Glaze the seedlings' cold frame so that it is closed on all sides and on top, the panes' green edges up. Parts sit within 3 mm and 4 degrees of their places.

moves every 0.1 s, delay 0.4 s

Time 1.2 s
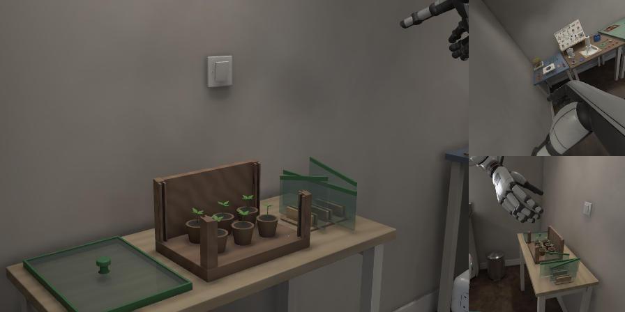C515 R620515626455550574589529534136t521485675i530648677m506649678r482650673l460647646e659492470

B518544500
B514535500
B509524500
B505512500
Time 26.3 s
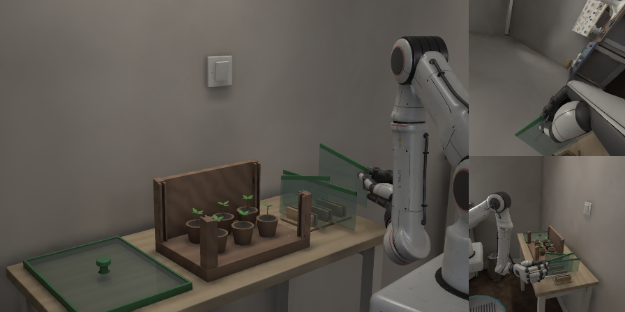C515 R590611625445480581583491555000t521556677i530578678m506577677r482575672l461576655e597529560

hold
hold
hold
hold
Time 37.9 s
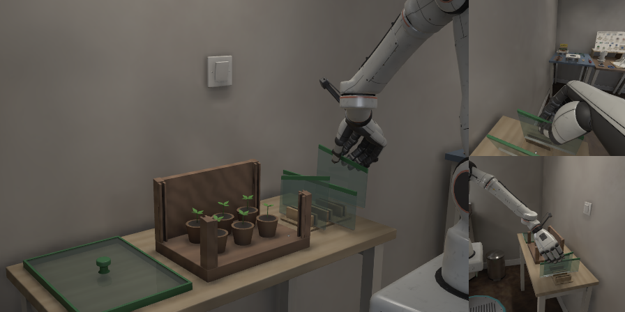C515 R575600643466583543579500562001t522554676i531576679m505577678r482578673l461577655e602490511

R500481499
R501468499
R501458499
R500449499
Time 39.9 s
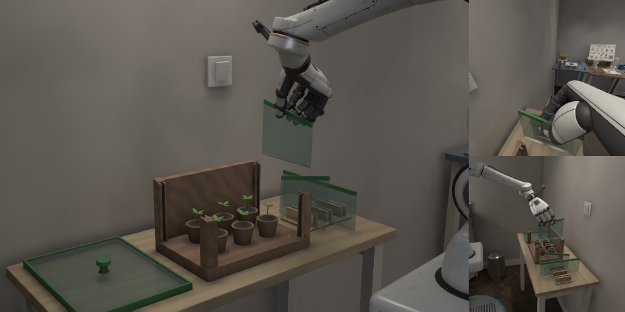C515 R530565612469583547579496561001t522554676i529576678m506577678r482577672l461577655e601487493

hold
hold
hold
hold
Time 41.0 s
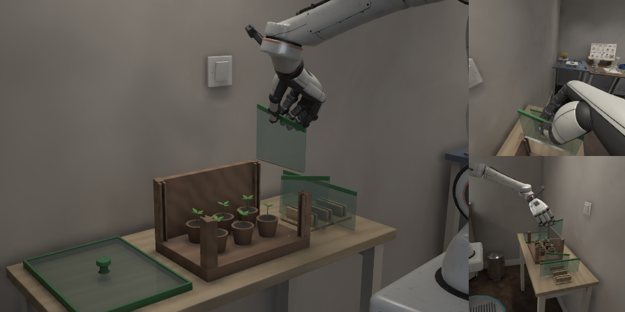C515 R528567611469583546579495561001t522554676i529576678m506577678r483577672l461577655e600487494

R500505500
R500504500
R501504500
R501505500
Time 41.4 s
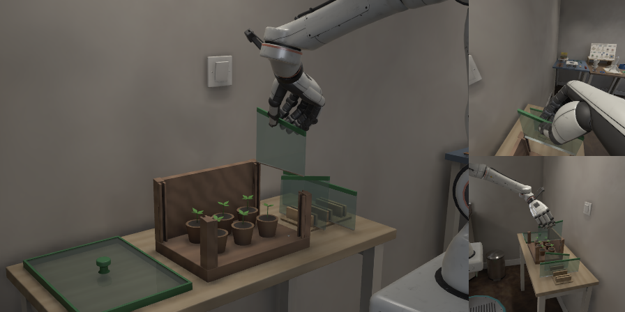C515 R528570611469583546579495561001t522554676i529576678m506577678r483577672l461577655e599487495

R501505500
R501505500
R501504500
R501505500r499501500
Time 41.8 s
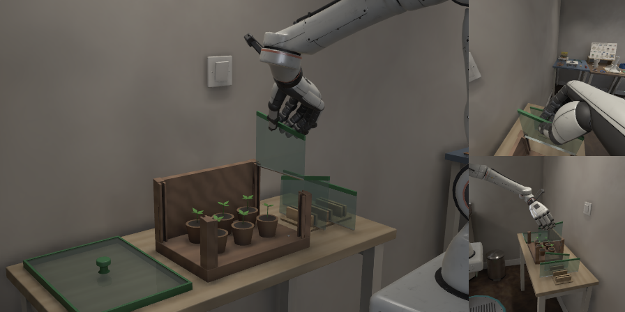C515 R528572612469583546579495561001t522554676i529576678m506577678r483577672l461577655e599487495

R500505500
R500504500r500499500
R501501499
hold
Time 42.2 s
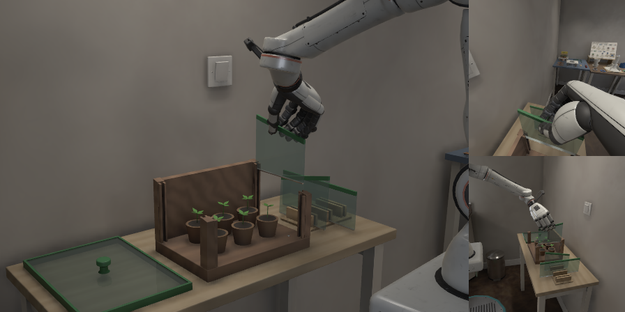C515 R528574612469583546579495561001t522554676i529576678m506577678r483577672l461577655e598487496

hold
hold
hold
R501500500
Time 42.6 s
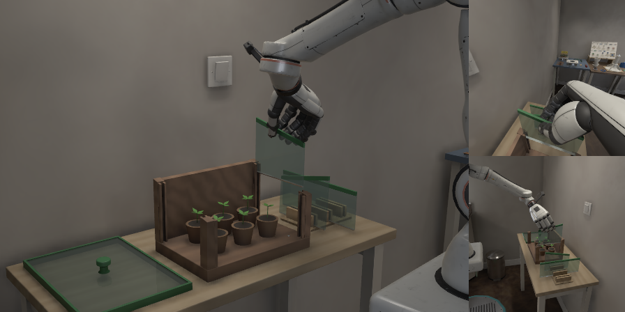C515 R528576612469583546579495561001t522554676i529576678m506577678r482577672l461577655e598487496

hold
R501502500
R501504500
R501505500
R501505500
R501505499
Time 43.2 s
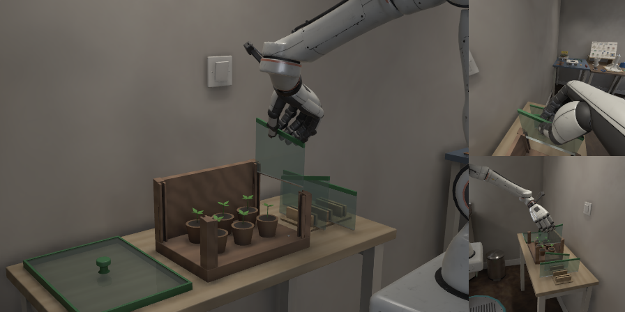C515 R527576612469583546579495561001t522554676i529576678m506577678r482577672l461577655e597488497

R501505499
R501504499
R501504500
R501503500
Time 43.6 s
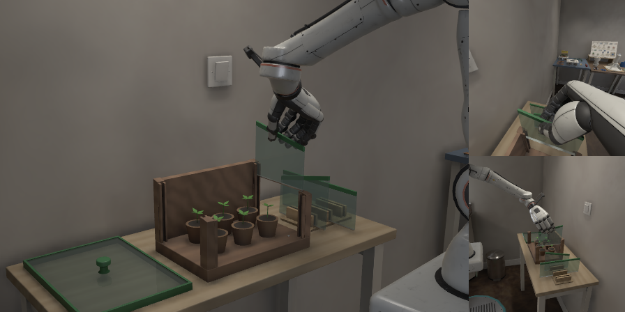C515 R527579612469583546579495561001t522554676i529576678m506577678r482577672l461577655e596488497

hold
hold
hold
R501507499
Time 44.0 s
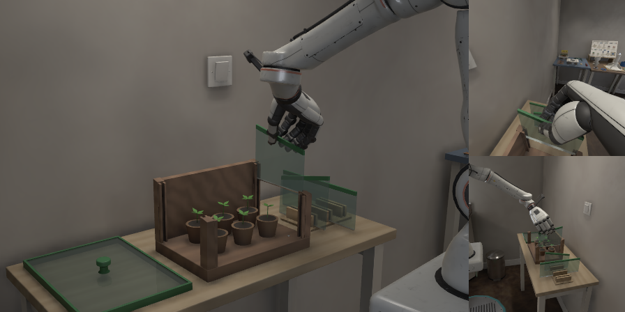C515 R527581612469583546579495561001t522554676i529576678m506577678r482577672l461577655e596488498

R501516499
R502526499
R501531499
R501536500
R501534500
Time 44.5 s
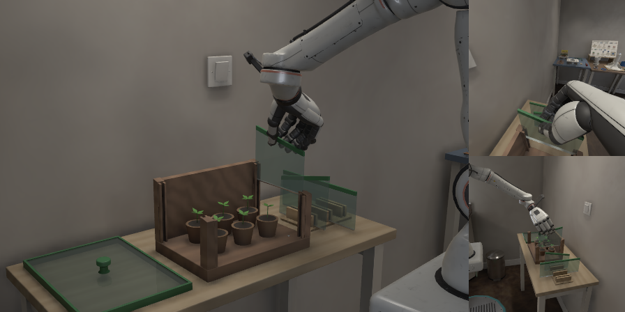C515 R528584612469583546579495561001t522554676i529576678m506577678r483577672l461577655e595488499

R502528499
R501521499
R501514499
R501509499t500511497i500493498m500498499
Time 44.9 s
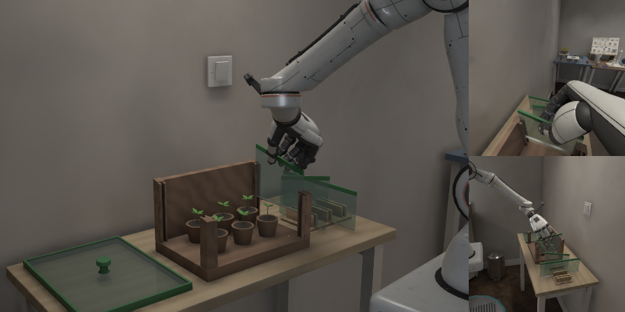C515 R528598612469583546579495561001t522554676i529576678m506577678r482577672l461577655e589491504

R501504499499499500500t500504499i500498499m500499499
Rt500499500i500501500m500501500r500501500l500501500
R501499500500500500500t500498500m500501500r500502500l500502500
Rt500498500i500501500m500502500r500503500l500503500
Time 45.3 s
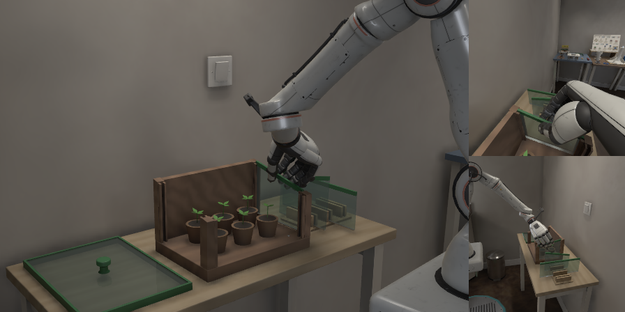C515 R528607612469583546579495561001t522554676i529577679m506577678r482577672l461577655e586492507

Rt500498500i500502500m500502500r500503500l500503500
Rt500496500i500507500m500505500r500505500l500506500
Rt500497500i500506499l500508500
Rr500503500
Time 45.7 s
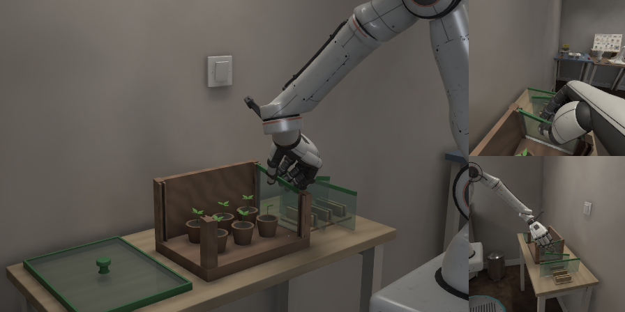C515 R528607612468583546578496562004t521552677i529578679m506578678r482579672l461578655e586492507

Ri500501500
Rm500501500r500501500
Ri500499500
hold
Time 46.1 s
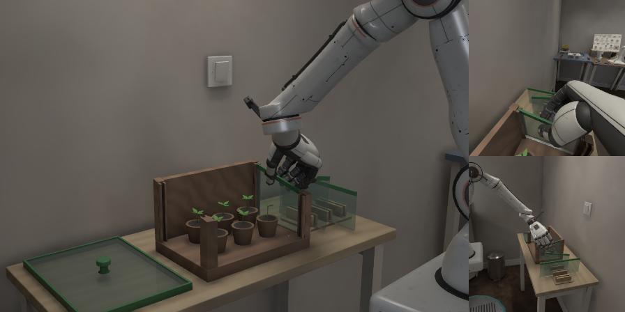C515 R528607612469583546579496562013t521549677i529584678m506583678r482584672l461586655e586492507

hold
R501492499t500497500i500503500m500503500r500504500l500503500
R501483499
R501471500m500503500
R502462501499500500500
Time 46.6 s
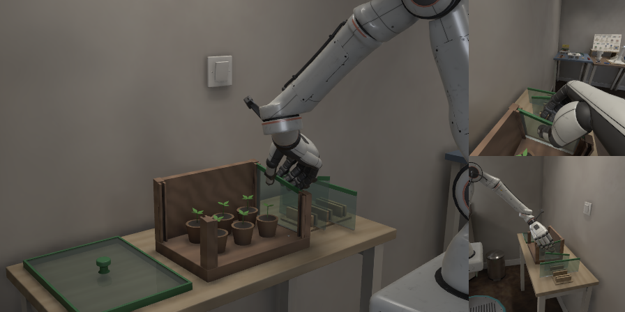C515 R528607612469583546579496562014t521549677i529584678m506584678r482585672l461588655e586492507

R505458504495500497500
R508459509491500494500
R516469519487500490500
R525483529484500488500
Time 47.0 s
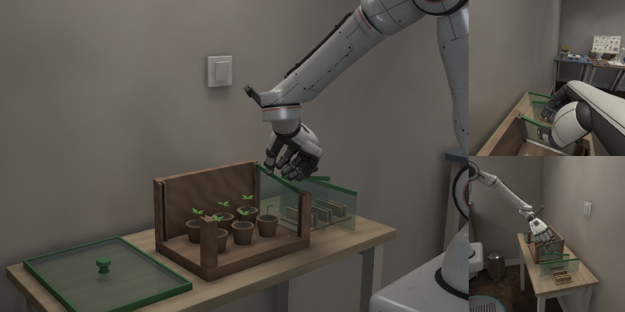C515 R528596612469583546579496562020t521546677i529587678m506588678r482589672l461591655e591490502

R531503535481500487500
R532518535481500486500
R525528528483500487500
R516530519487500490500
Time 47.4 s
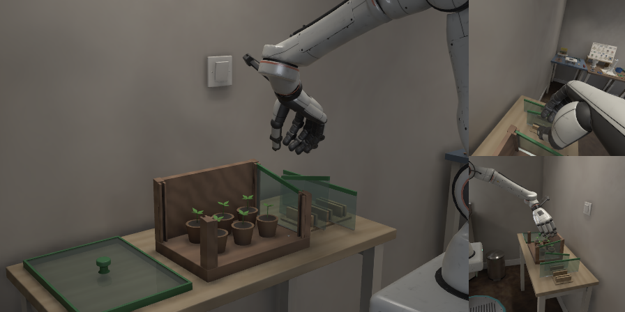C515 R537584620482595525578498562020t521546677i529587678m506588678r482589672l461591655e592490505

R509524510493500494500
R506516504498500497500
R503507501
hold
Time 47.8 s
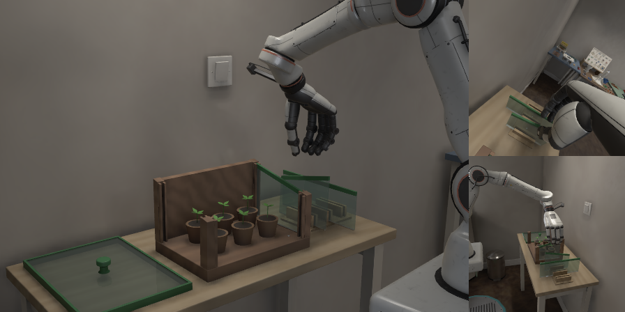C515 R547595629497600502579501562020t521546677i529587678m506588678r482589672l461591655e584499523

hold
R501499499
hold
hold
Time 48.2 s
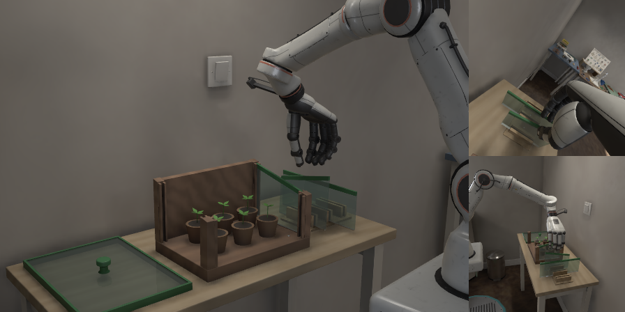C515 R548599630500600500579500562020t521546677i529587678m506588678r482589672l461591655e582501525

hold
R500505500
R500512500
R500519500
R500522500
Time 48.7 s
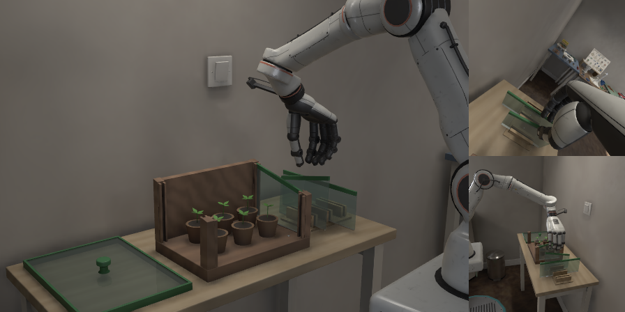C515 R549599630500600500579500562020t521546677i529587678m506588678r482589672l461591655e583500525

R501523500
R501521500t500503500i500497500m500497500r500498500l500498500
R500517500t500505500i500495500m500495500r500495500l500496500
R500512500t500505500i500495500m500495500l500496500
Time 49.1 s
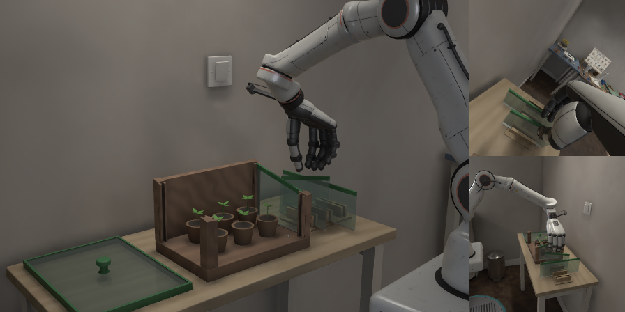C515 R548605630500600500579500562020t521546677i529587678m506588678r482589672l461591655e581502528

R500506499t500505500i500494500m500495500r500495500l500496500
Rt500504500i500495500m500495500r500495500l500496500
R501499499t500504500i500494500m500495500r500495500l500496500
Rt500504500i500494500m500495500r500495500l500496500
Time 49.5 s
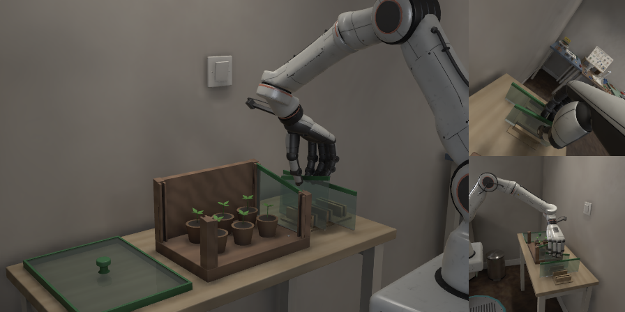C515 R548615631500600500579500562011t522550677i529583678m506583678r482585672l461587655e579505530

Rt499500500i500499500m500495500r500495500l500496500
Rt500504499i500497499m500499500r500493500l500493500
Rt501511497i500495498m500499499l500493500
Rt502517494i500492497m500499498r500498499
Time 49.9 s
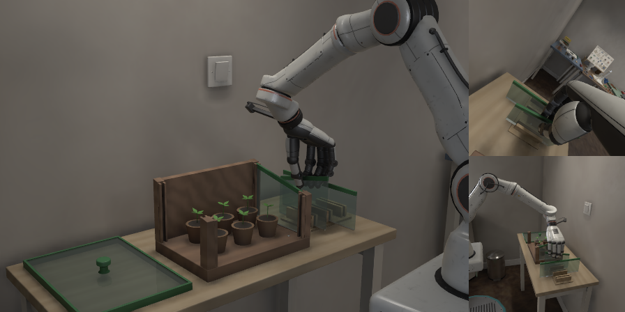C515 R548615631500600500579500562003t522553677i530578679m506578678r482579673l461583655e579505530

R500499499t502518494m500498498r500497499
R500493500500500500500i499492497
R501485500t501516495r501497499
R501477500r501496498
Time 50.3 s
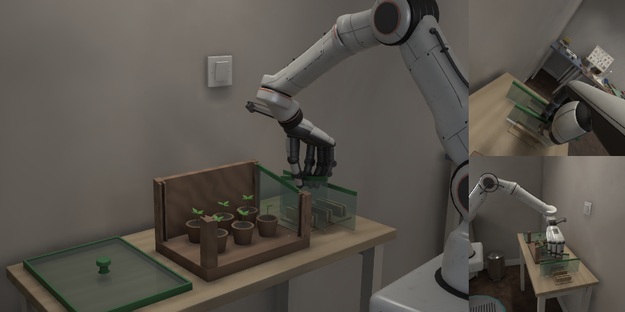C515 R548615631500600500578500562002t522553677i530576678m506577678r482575674l461575655e579505530

R501472499
R501475499
R501483499
hold
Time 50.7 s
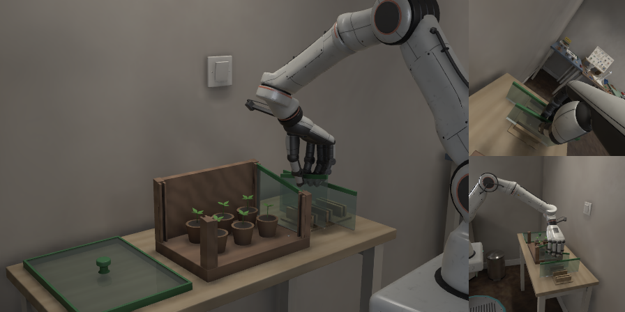C515 R548612631500600500578500563001t522554677i530576678m506577677r482575674l461575655e580503528

R500497500
hold
hold
R501490499
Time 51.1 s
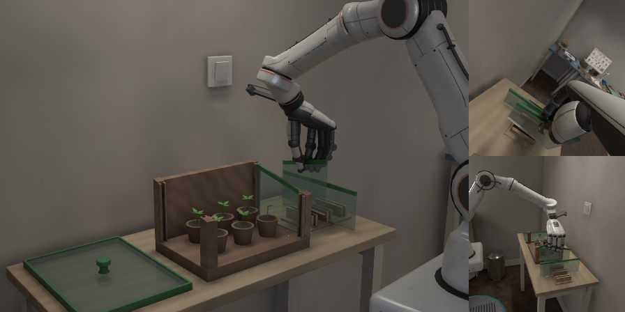C515 R548603631500600500578500562001t522554677i530577679m506577677r482574673l461574655e582502527

R501480499
R501467499
R501458499
R500447499
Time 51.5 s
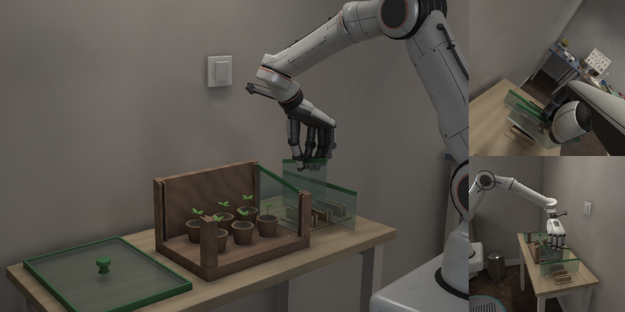C515 R548603631500600500578500562001t522554677i530577679m506577677r482574673l461574655e582501526

R498443497500499500500
R490446490500491500500
R482454482500483500500
R478468478500476500500
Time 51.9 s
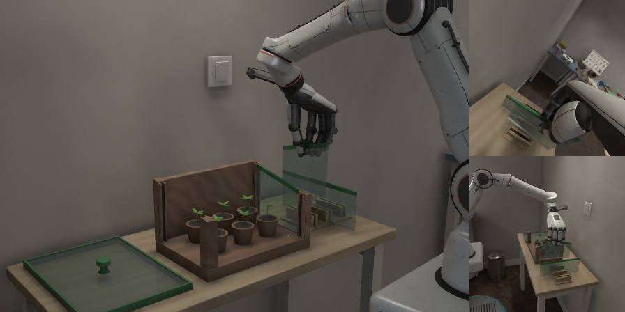C515 R548584631500600500578500562001t522554677i530577679m506577677r482574673l461574655e584499523

R477483478500471500500
R478493479500469500500
R478497479501468500500
R478499478501468501500
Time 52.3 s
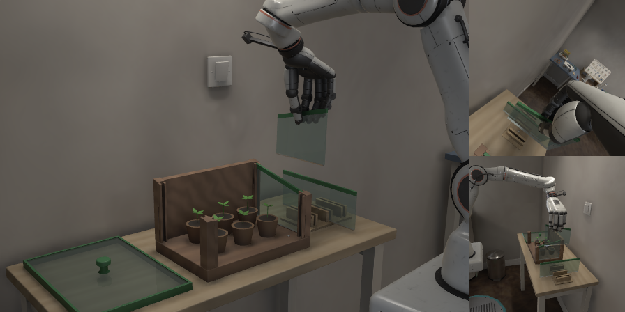C515 R541565625500600500562500578001t522554677i530577679m506577677r482574673l461574655e589493514

R478500478500469502500
R479500479500469502500
R479500479500469502500
R478500479500469502500
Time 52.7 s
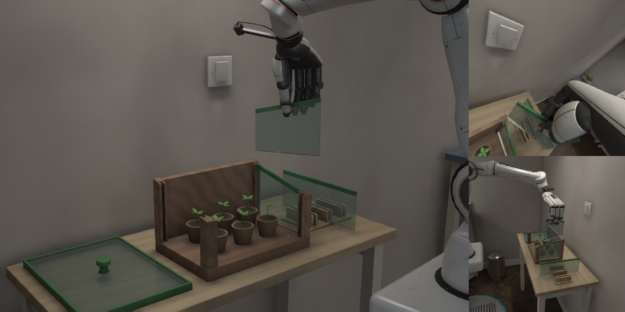C515 R532563617501600501525499597001t522554677i530577679m506577677r482574673l461574655e596489503

R478500480500469502500t500515495i499490496m500499500
R478500480500469502500
R478500480500469502500
R479501480500470502500
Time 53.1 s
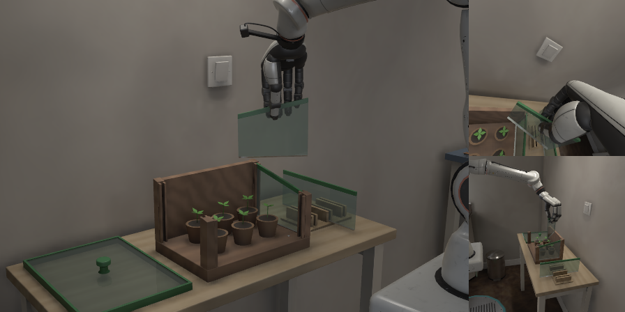C515 R522563608500600501478499598001t522554677i530577679m506577677r482574673l461574655e601487497

R479501480499470502500
R479501480499469502500
R478500480499469502500
R478500480499469501500
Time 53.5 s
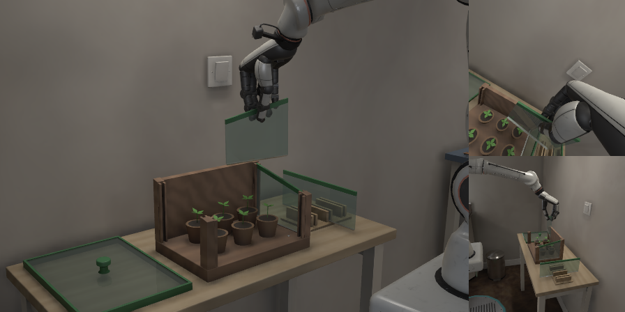C515 R512564599500600501436499577001t522554677i529577678m506577678r482574673l461574655e602487496

R477501480498469501500
R477502480498469501500
R477501479498469501500
R478501479498469501500
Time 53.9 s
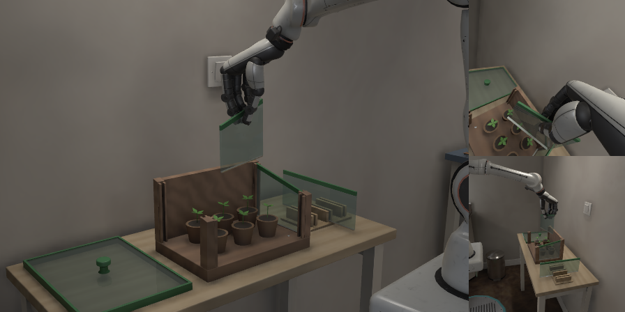C515 R502564591499600501408499540001t522554677i529577678m506577678r482574673l461574655e598488502

R478501480498469501500
R478501480498469501500
R477501479498469500500
R476503478498472500500
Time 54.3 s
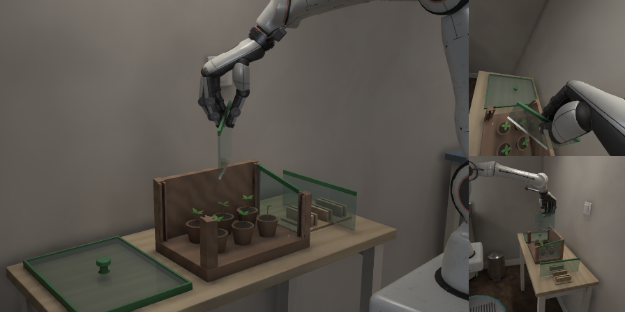C515 R491564582499600500400499494001t522554677i529577678m506577678r482574673l461574655e590492511

R475505477498476500500
R478507478499484500500
R481508481499491500500
R485506485
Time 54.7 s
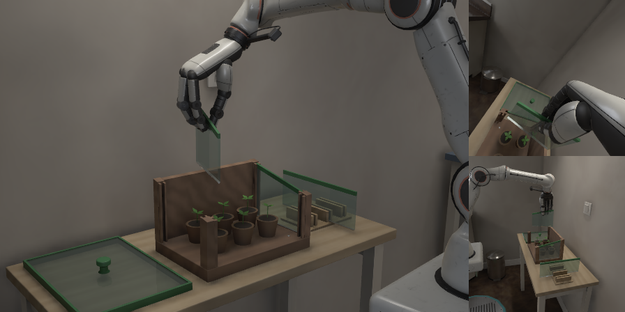C515 R479565572498600498416498445001t522554677i529577678m506577678r482574673l461574655e577501521

R488504489499499500500
R494502494
hold
hold
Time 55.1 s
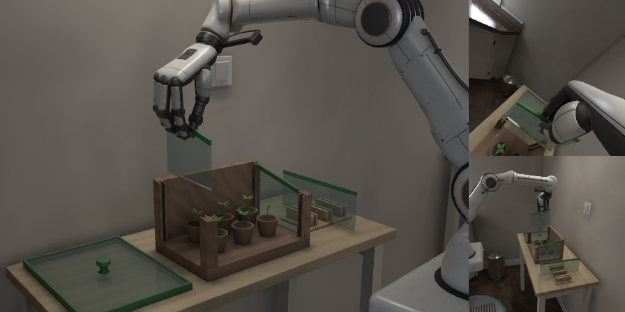C515 R471568565499600497427498432001t522554677i529577678m506577678r482574673l461574655e569506523

hold
hold
hold
hold
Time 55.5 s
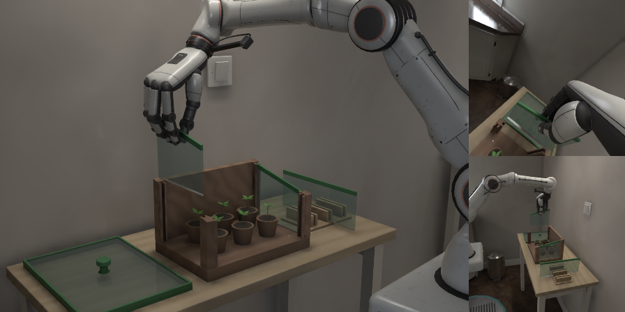C515 R468569563499600497427497432001t522554677i529577678m506577678r482574673l461574655e568507523

hold
hold
hold
R502498500
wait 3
R502499500
R504500500
R505500500
R505499501500499500500
R504501501
R502503500
